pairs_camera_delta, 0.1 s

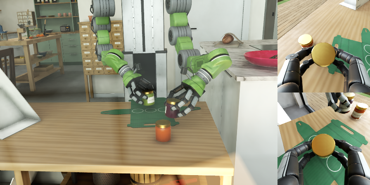R 39 23 1185, 62 73 -29, -63 24 -74, 41, tips 19 -29 146, 18 28 146, -18 29 146, -18 -30 146. L 127 59 984, -70 71 -4, -32 -26 91, 39, tips 19 27 146, 18 -28 146, -18 -31 146, -18 29 146. Base. Camera 419, -4 -96 -28

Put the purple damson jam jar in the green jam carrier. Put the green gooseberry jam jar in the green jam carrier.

R: position x=+1 y=-1 z=+2 rotation rx=+0.1 ry=-0.3 rz=-0.4 grip=-15 thumb thumb_x=+0 thumb_y=+13 thumb_z=-3 index index_x=+0 index_y=-21 index_z=-6 middle middle_x=+0 middle_y=-21 middle_z=-6 ring ring_x=+0 ring_y=+22 ring_z=-6 | L: position x=+0 y=+0 z=+0 grip=-14 thumb thumb_x=+0 thumb_y=-12 thumb_z=-3 index index_x=+0 index_y=+17 index_z=-5 middle middle_x=+0 middle_y=+19 middle_z=-5 ring ring_x=+0 ring_y=-19 ring_z=-6 | base forward=+0 left=+0 turn_left=+0.0
